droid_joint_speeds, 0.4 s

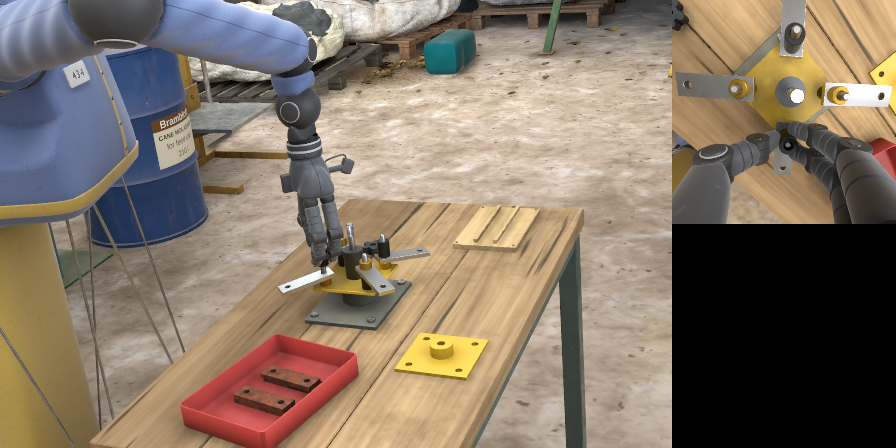R joints 111 43 -123 124 -69 1 -133, 625 -245 122, 2 -4 -100, 49 -87 5, 7, tips 0 -14 175, 15 14 177, -15 16 177. Torso joints 730. Base. Camera 975 -1810 816, -18 91 -37, 98 15 -12

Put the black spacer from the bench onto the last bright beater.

[-0.05, -0.01, -0.01, -0.02, 0.02, -0.05, -0.01, 1.00, 0.000, 0.000, 0.000, 0.000, 0.000, 0.000, 0.000, 0.000, 0.000, 0.000, 0.000, 0.000, 0.000]
